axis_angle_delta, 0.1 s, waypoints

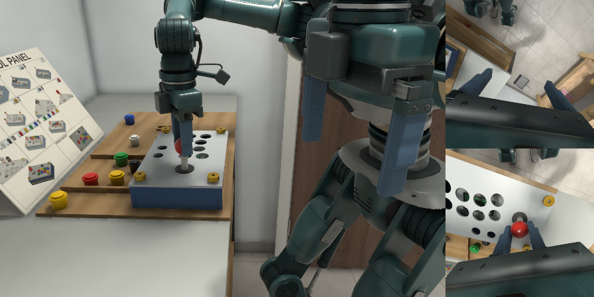R 422 -79 120, 0 0 -100, -14 99 0, 33. L 334 290 256, 0 0 -100, 0 100 0, 110. Base. Camera 546 537 401, -29 -86 -42, -95 32 -1

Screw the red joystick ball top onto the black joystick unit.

right position: 0.0 0.0 -0.1; rotation: 0.00 0.00 -1.00 38.6; gripper: 2.6
left position: 0.0 0.0 0.0
base: 0.0 0.0 0.0
